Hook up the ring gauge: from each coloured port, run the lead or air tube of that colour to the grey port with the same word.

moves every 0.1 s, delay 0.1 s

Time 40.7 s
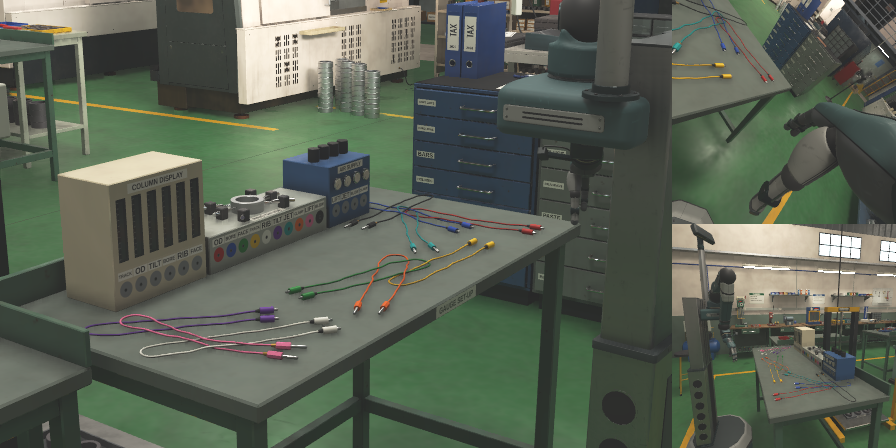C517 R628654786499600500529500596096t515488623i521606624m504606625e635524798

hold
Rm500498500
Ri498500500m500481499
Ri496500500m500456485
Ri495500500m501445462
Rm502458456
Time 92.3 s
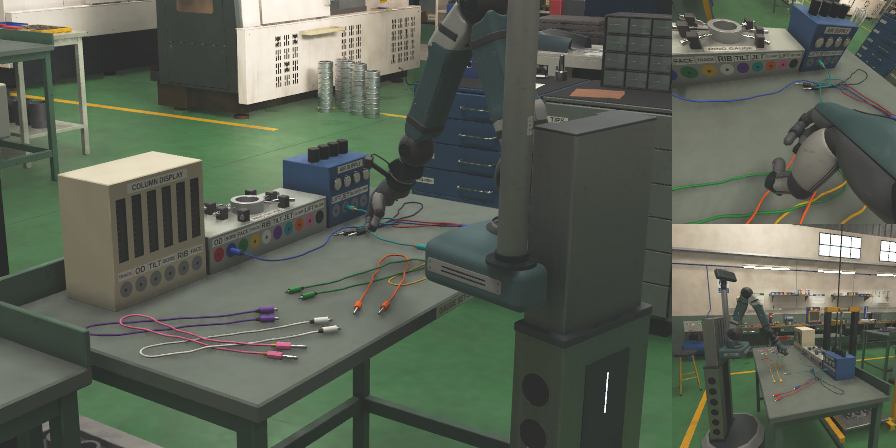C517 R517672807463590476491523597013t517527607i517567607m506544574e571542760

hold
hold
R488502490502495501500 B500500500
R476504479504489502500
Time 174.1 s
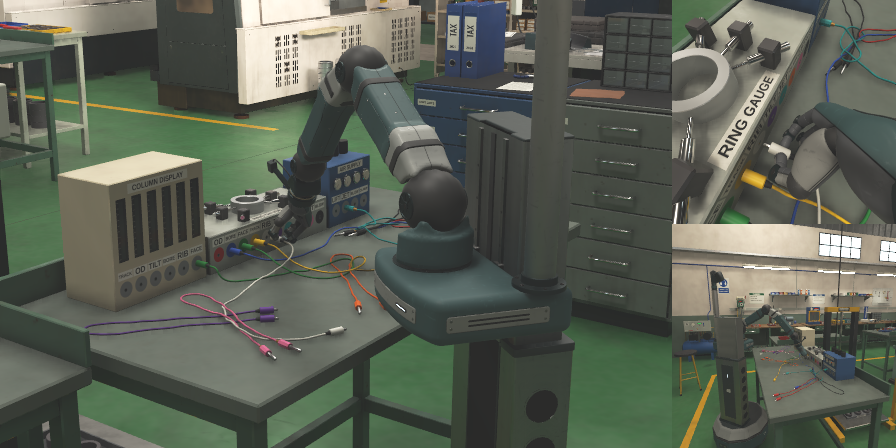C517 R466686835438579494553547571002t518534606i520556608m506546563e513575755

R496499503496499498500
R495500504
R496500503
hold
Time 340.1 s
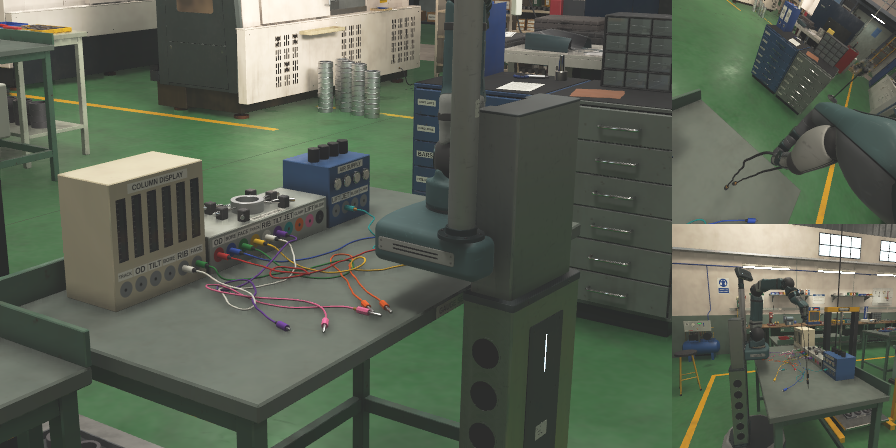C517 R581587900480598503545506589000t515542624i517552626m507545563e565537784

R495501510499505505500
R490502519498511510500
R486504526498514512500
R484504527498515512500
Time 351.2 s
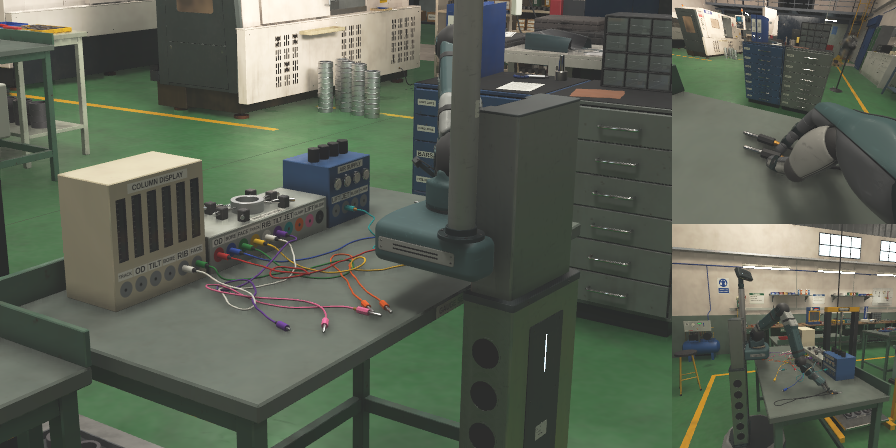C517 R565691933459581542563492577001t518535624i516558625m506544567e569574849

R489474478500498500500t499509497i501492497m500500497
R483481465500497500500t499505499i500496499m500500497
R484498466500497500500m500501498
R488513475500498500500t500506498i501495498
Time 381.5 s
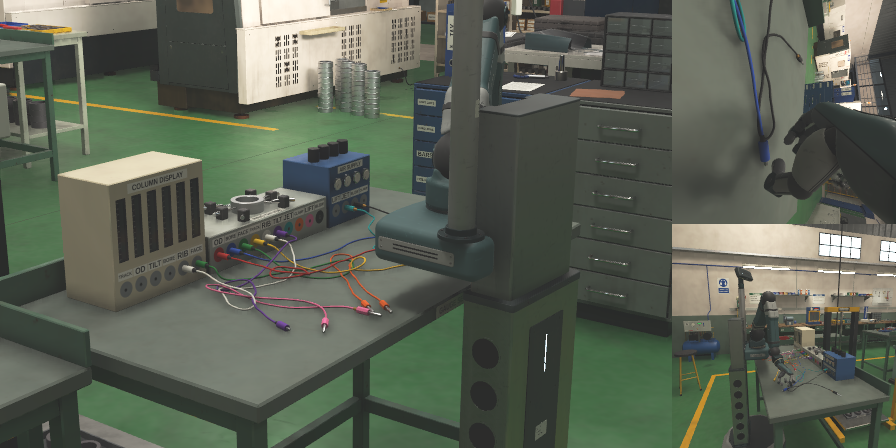C517 R603688880553583517469500595015t517526606i517568608m507544574e581556829

R502515500
R498511500
R496507500500500501500
R494504500
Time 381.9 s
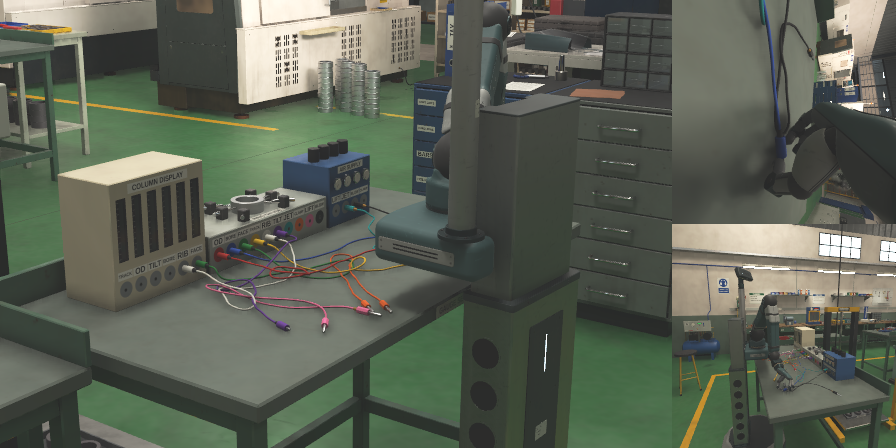C517 R604694881555582517469501595015t517526606i517568608m507544574e584561835

R492503499500499501500
hold
hold
hold
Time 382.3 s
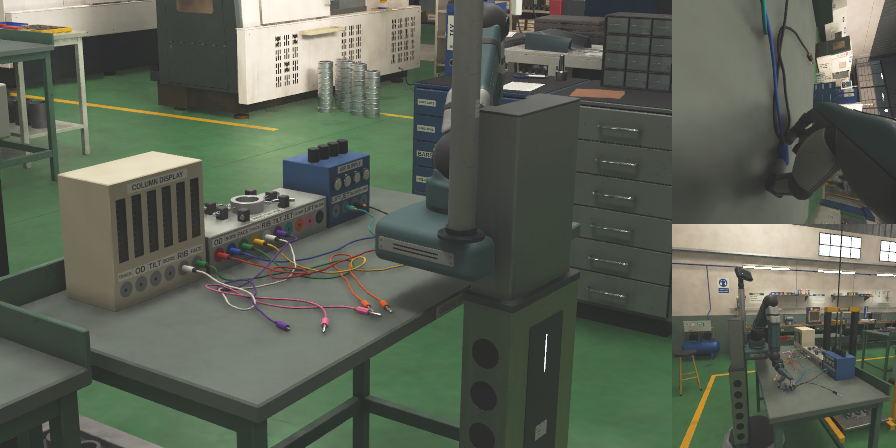C517 R602695881553583518468500595015t516526606i517567607m507544574e583561835

Rt501505500i500496501
hold
hold
R500503499i501496500
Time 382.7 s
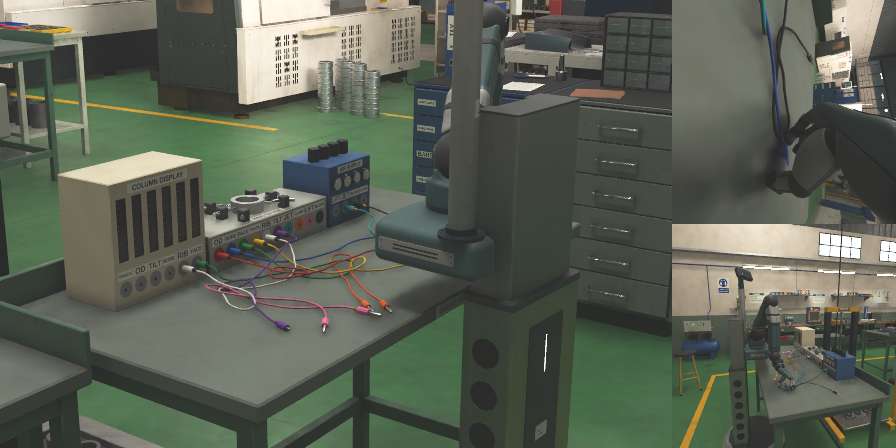C517 R602694881553583518468500595010t517530606i517566607m507544574e583561835

Ri500496500
R501503498t500502501i500496501
R501503498t500497501i500496501
Ri500496501
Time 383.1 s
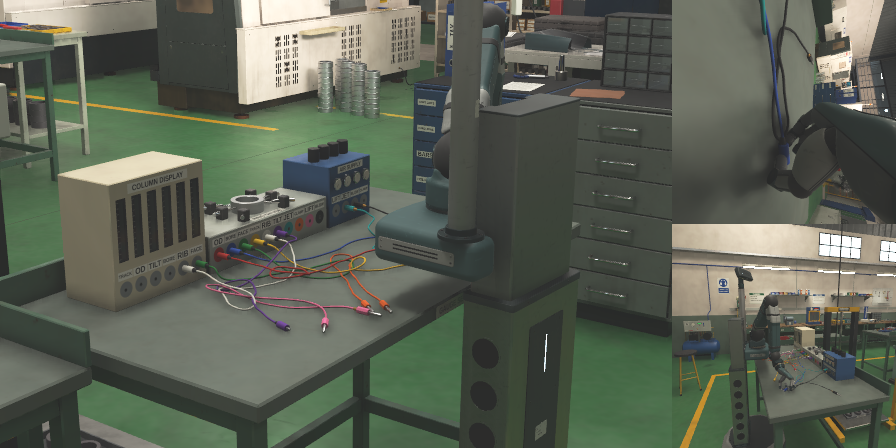C517 R602694881553583518468500595006t517532606i518562607m507544574e583561835

Ri500496501
Ri500496501
Ri501496501
Ri501496501
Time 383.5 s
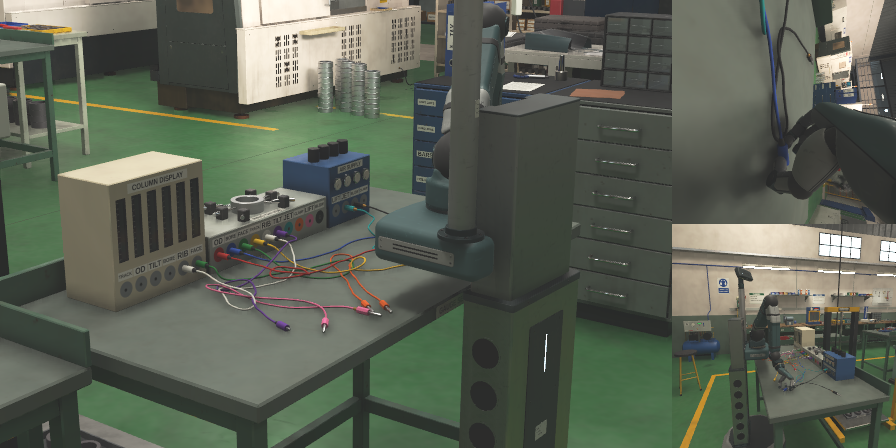C517 R602694881553583518468500595007t517529606i518559607m507544574e583561835

Ri501496501
Ri500496501
R500504498t501505498i500497499m500500499
Rt502515493i502489493m500500497
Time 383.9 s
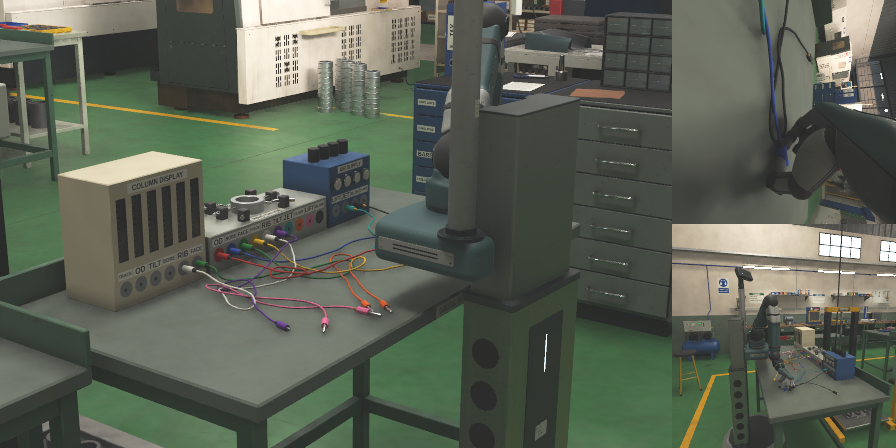C517 R602694881553583518468500595007t517528607i519555607m507544574e583561835

Rt503523488i504483487
Rt504523486i505480485m500500497
Rt504524485i505477484m500500497
Rm500500497
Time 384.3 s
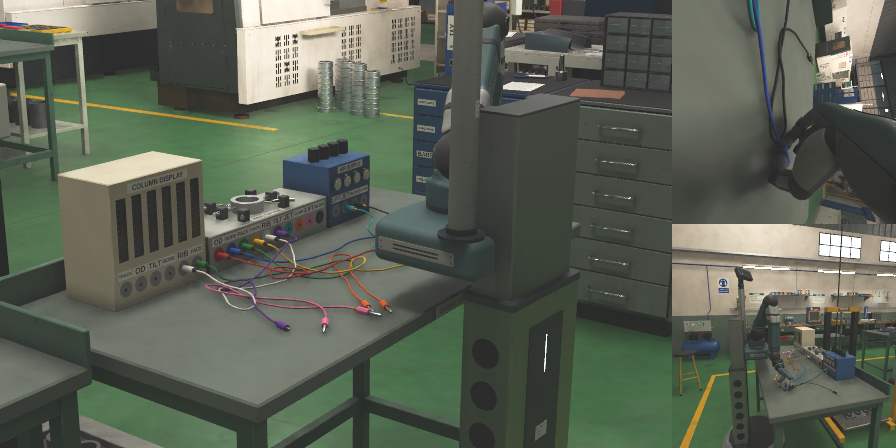C517 R602694881553583518468500595003t517532607i519556607m507544571e583561835

Rm500500497
hold
Rm500500497
R501502500
R501491500i505477482m500500497
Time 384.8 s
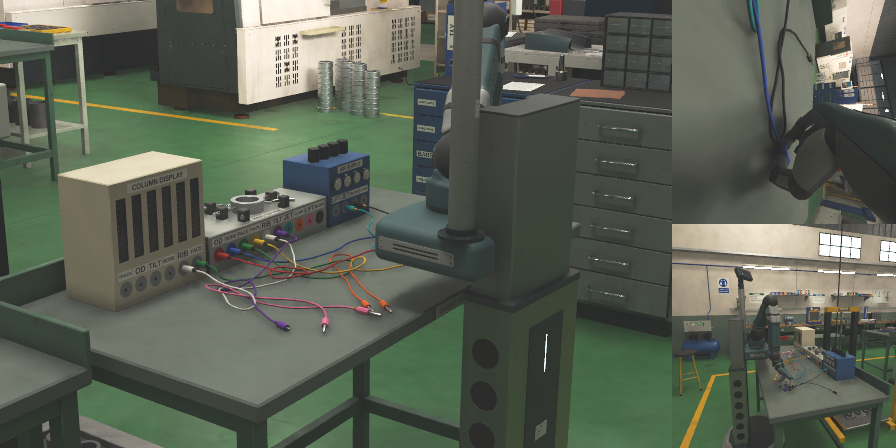C517 R602694881553583518468500595002t517533607i519557608m507544567e583561835

R500476501
R497462502500499500500t503522484i505478482m500501497
R492457504499497499500t502518488i504480486
R484457508498493498500t502514491i503484489m500500497
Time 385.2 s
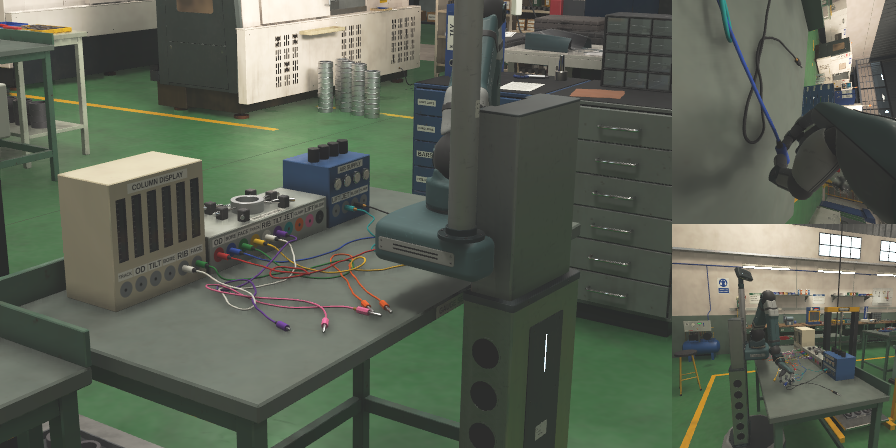C517 R601683881553583518467501594002t517533608i519556608m507545563e579553826

R477459512497491498500t501510493i502487492m500501498
R473461513497489498500t502510493m500501499
R471463513497489497500t502511493i502486491
R469464512497488497500t502513492i501484489m500500501
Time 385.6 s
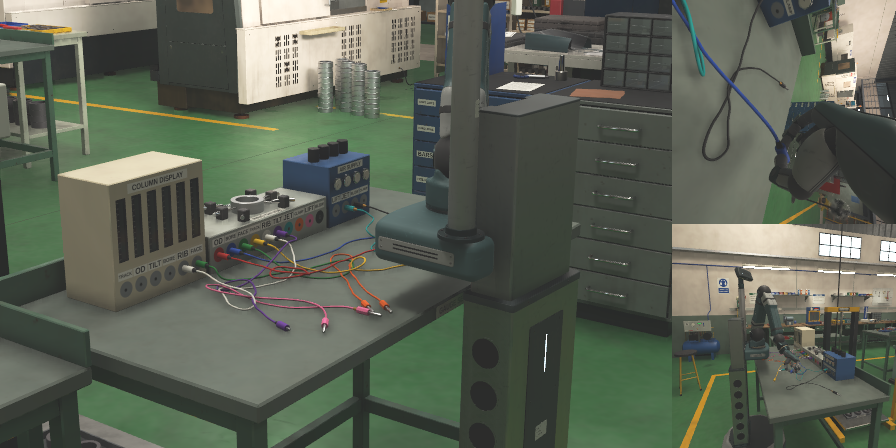C517 R591665886553582522454506588002t517533607i521556609m507546561e571543809

R468463512498488497500t503516490i502482487
R467463511498488497500t503518488i503480485
R467463510497488498500t503521486i504478483
R466464508497489498500t504523484i505476480
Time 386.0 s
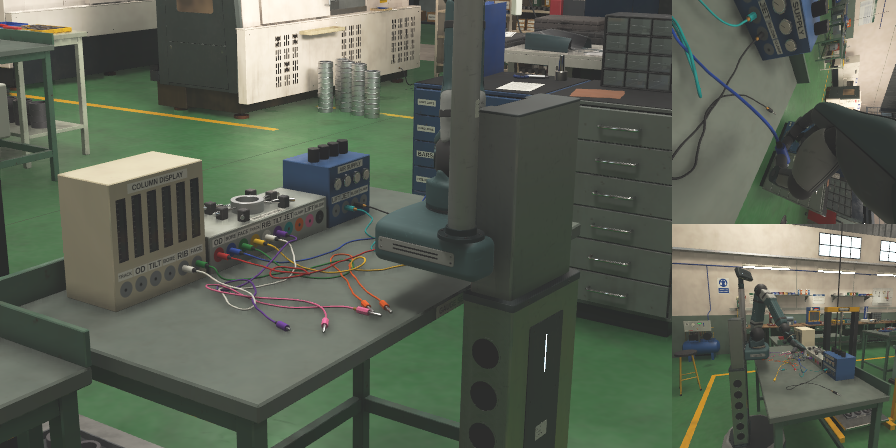C517 R578649891553580529439512578003t517533607i519556609m507546562e566539795

R466464507498488497500
R466464507498488497500
R467465506498489497500
R471470504498491498500
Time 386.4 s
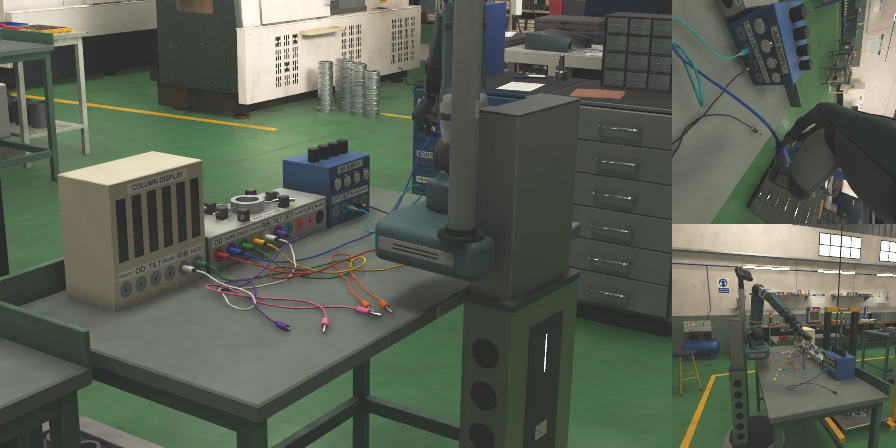C517 R564633895551579535427517566003t517533607i519556609m507546562e564537786

R477477502499493498500
R486488501499496499500t503521485i505477482
R494496501t503518488i504480485m500500499
R499500500500500500500t502514491i503484488
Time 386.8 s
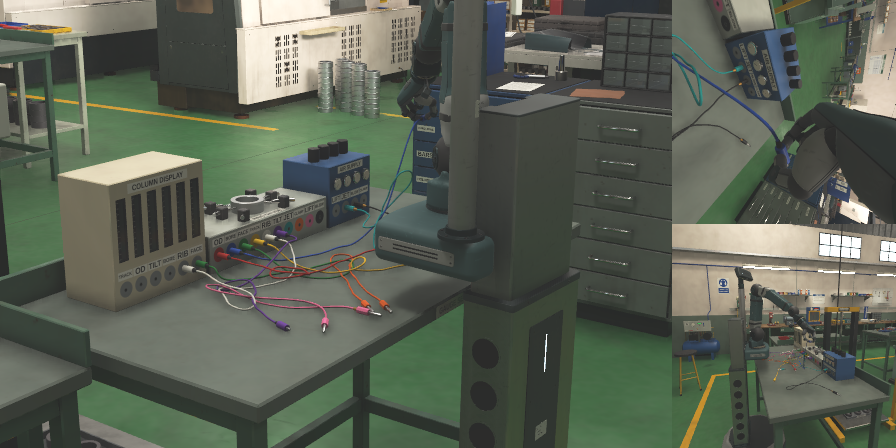C517 R556625896549578538422520559003t517533608i519556609m507546562e564537782

Rt501510493i502487491
hold
Rm500500501 B495500503
B487500510
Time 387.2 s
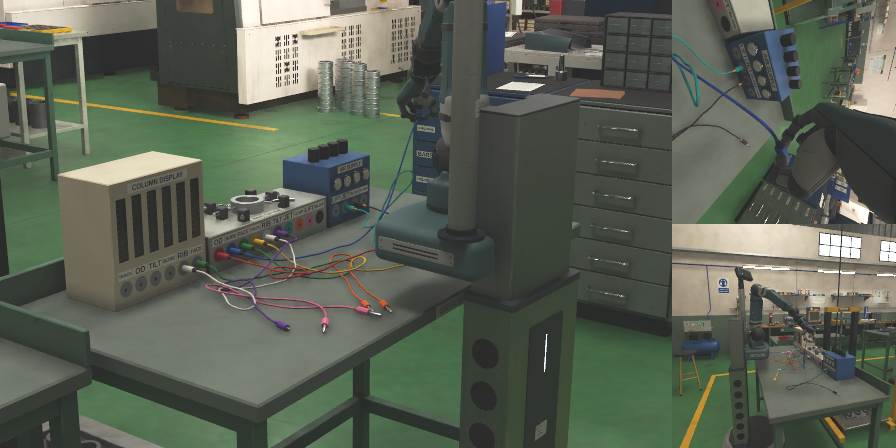C517 R556625895549578538422520559002t517534607i521556608m507545561e564537782

B477499522
R501499498t502509495 B468499535
R499499499 B460498543
B452497549
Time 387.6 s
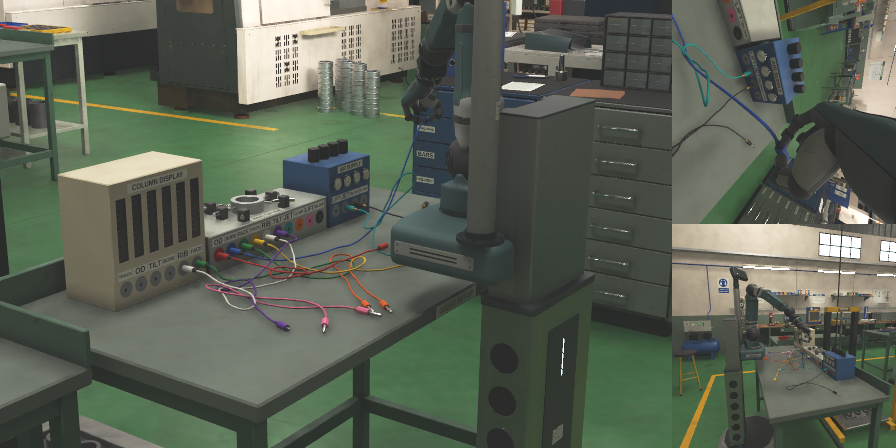C517 R558625887547578541419520555002t517534607i522556608m507546562e570537776

B445496554
B440496557
B436495559
R500500500500500500500 B433494561
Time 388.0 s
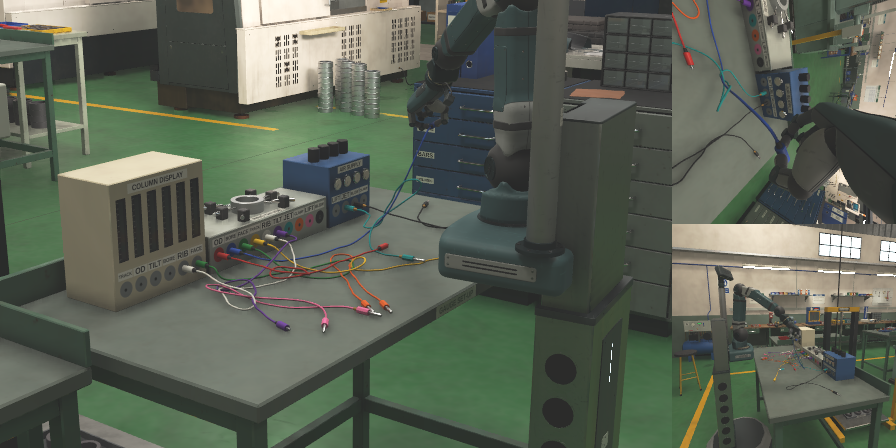C517 R560625869540578547412520542002t517534607i522556608m507546562e588537761

B430494560
B429494558
R500500500 B431495556
B433495554
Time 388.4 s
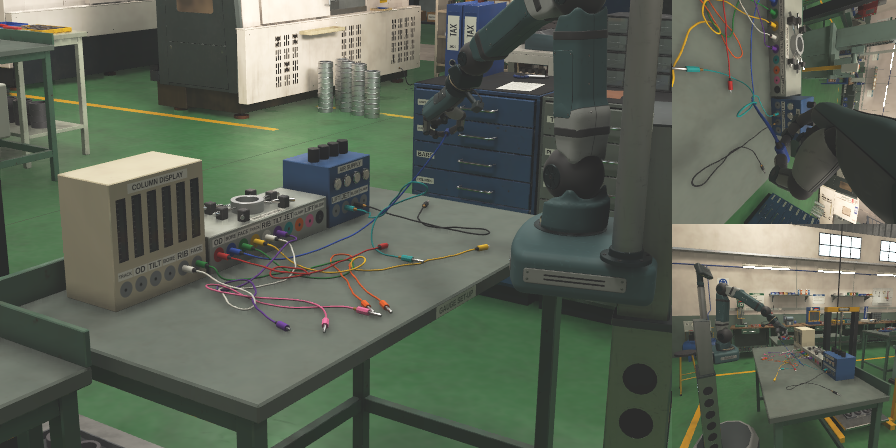C517 R566625846531578554405520525002t517533607i522556608m507546562e613537746

Rt503510494i500486490 B437495550
Rt503513492i500484488 B441496547
Rt503516490i502482486 B447496540
Rt502518488i504480484 B455497534
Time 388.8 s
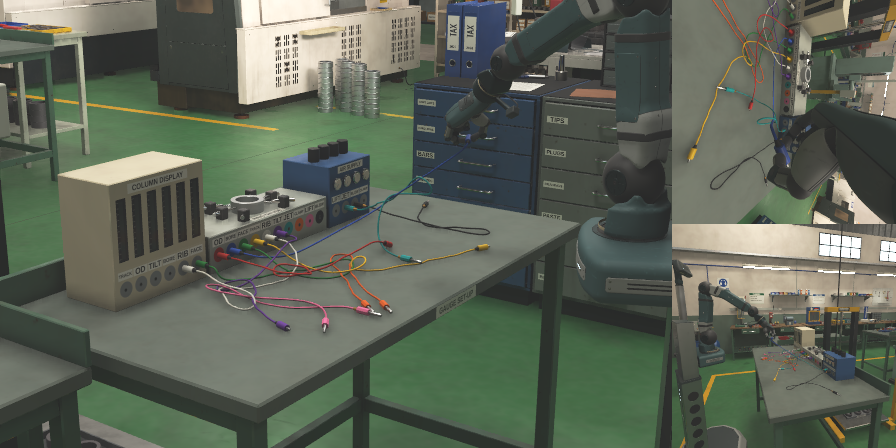C517 R576625828522578558403520510002t519534607i520556608m507546562e638537736

Rt502520488i505479484 B463497527
Rt502522487i506477482 B471498520
R499500500 B480498513
B489498505
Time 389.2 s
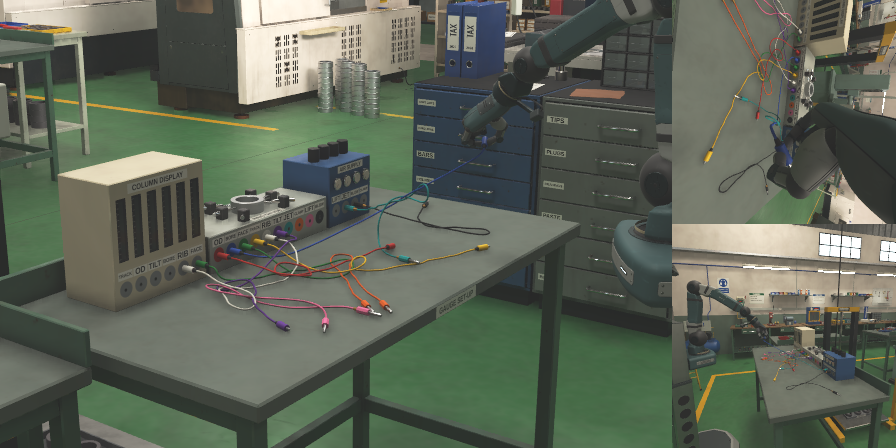C517 R583625819517578560402520501001t520534606i519555607m507546562e655537732

B500498501
B511498501
B522499505
B532499512
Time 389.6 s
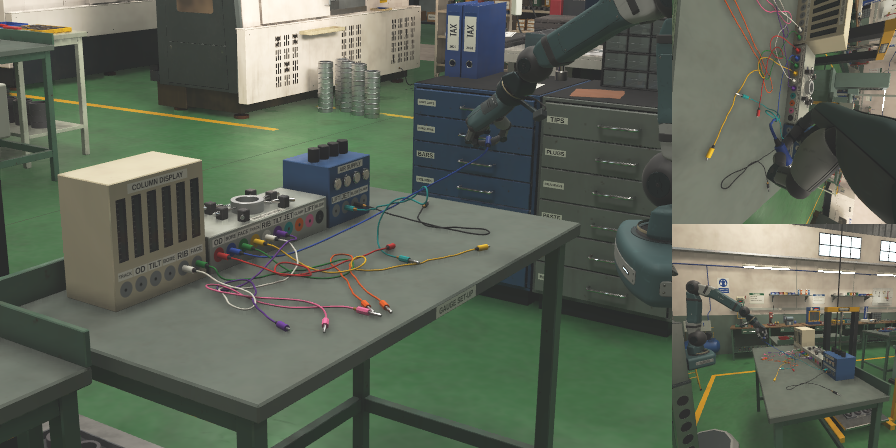C517 R583625820518578560402520503001t520534606i519555608m507546562e656537732

B542500514
B551500514
Rt500520488i505479483 B557501513
Rt500516491i505482486m500500499 B562501513
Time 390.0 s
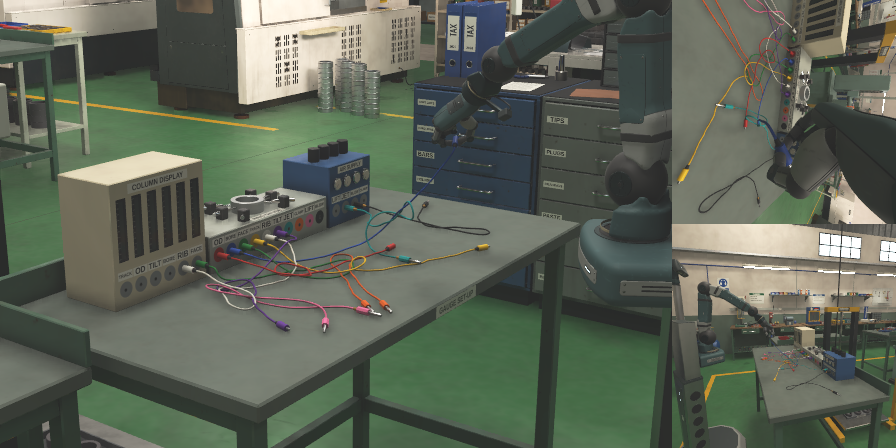C517 R563625821517578560402520502001t520534606i519555608m507546562e639537734

Rt499512494i503485489 B565501512
Rt499508496i503488492 B567502511
B566502511
Ri503487491m500500501 B563502508
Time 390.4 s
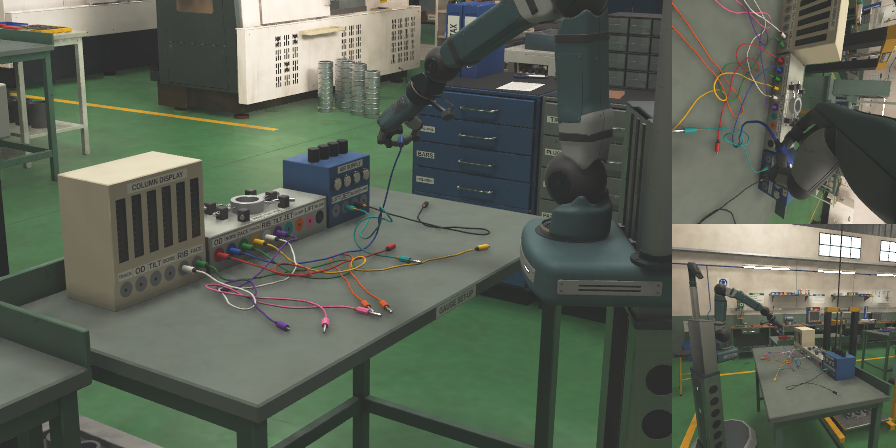C517 R532625821516578560402520500002t518534606i519556608m507546561e611537735

R501500500 B558502506
B551502505
B543502503
B534502502
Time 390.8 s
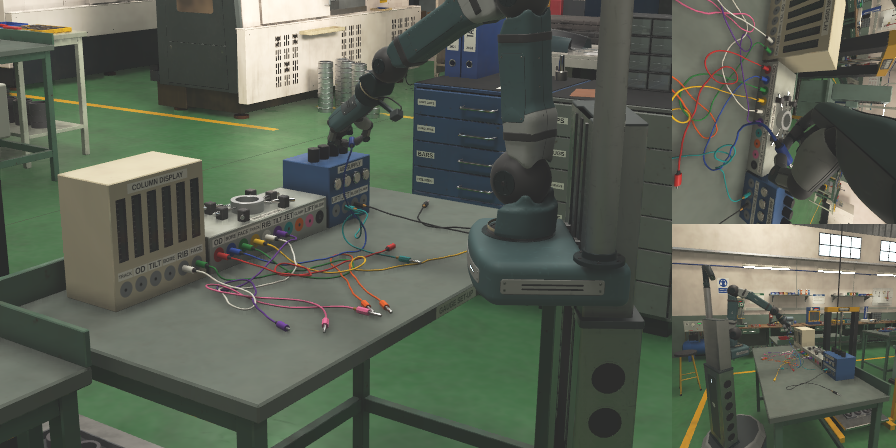C517 R507625820515578560402520498002t518534606i519556608m507546562e585537736

B523502500
B511502498
hold
hold
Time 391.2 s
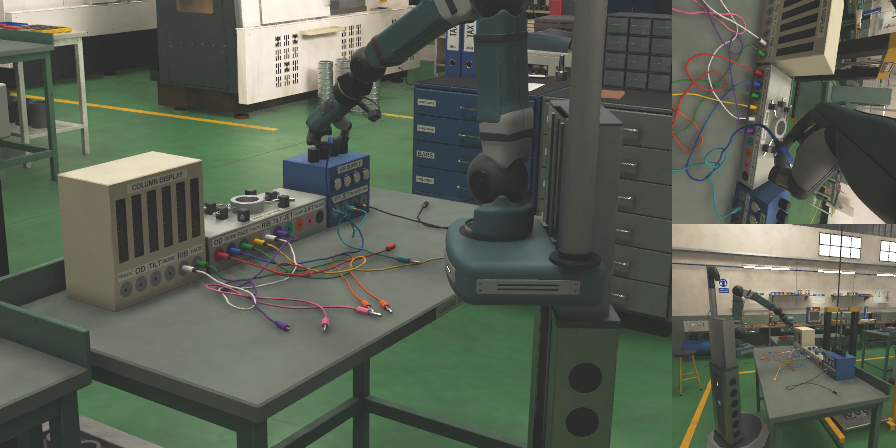C517 R498625820515578560402520498002t518534606i519556608m507546562e574537737

hold
hold
B500500500
hold
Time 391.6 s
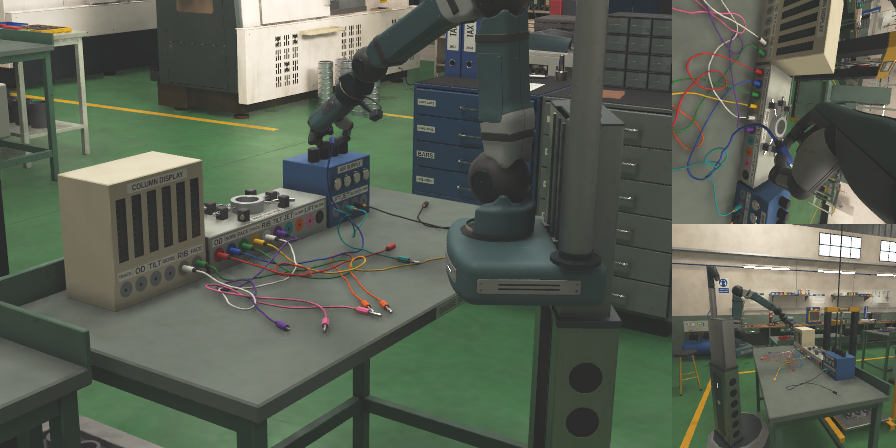C517 R498625821515578560402520498002t518534606i519556608m507546562e575537737

hold
hold
R490503497500497499500
R479507493500493497500
R468516489500489496500
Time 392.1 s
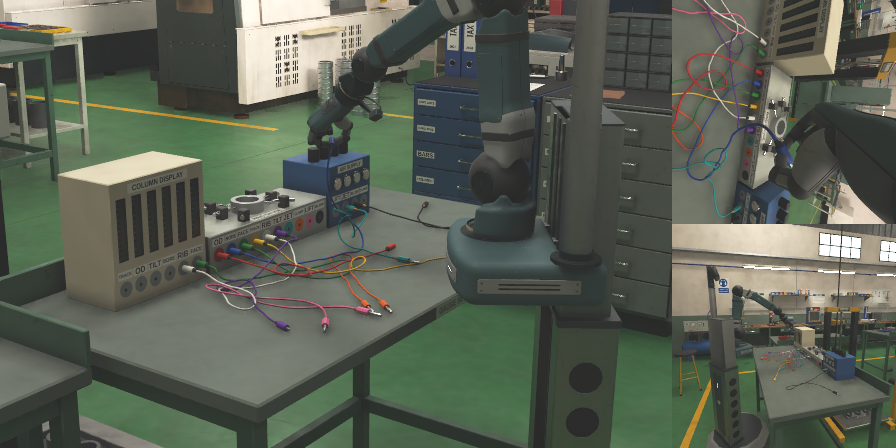C517 R497625820514578561402521496002t518534606i519556608m507546562e574537737

R462525485501487496500
R459528482501486496500t500509496i503486490
R459528480501486496500t500512494i504484487
R459528477501486496500t501514492i504482485
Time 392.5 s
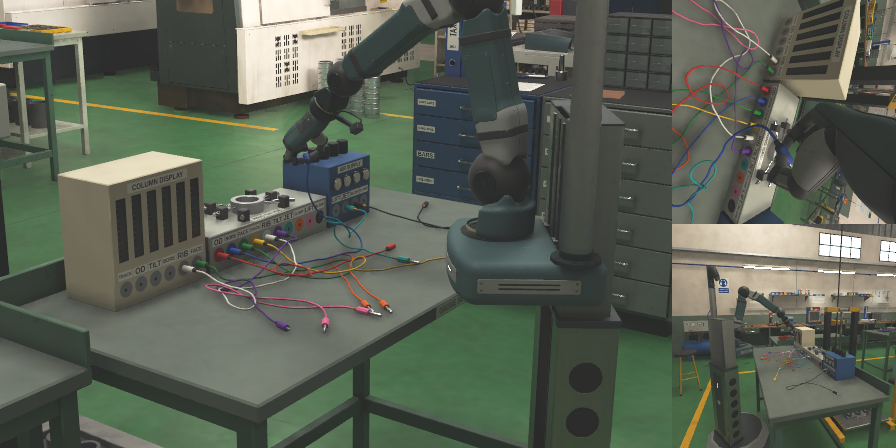C517 R482635815508577563406527479002t517534606i519556608m507546562e564539744

R460527475501486496500t502517491i505480484
R461526474501486496500t503519490i505478482
R462527472501487496500t503521488i505477479
R463527470501487496500
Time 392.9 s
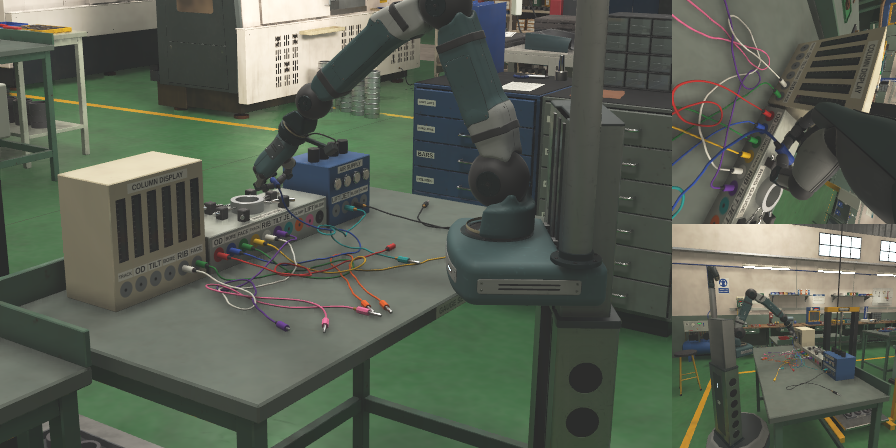C517 R465646806500575566414534461001t516534606i519555608m507546562e550543750

R464526469501486496500
R465525468502487497500t505520489
R466525466502487497500
R468525465502487497500
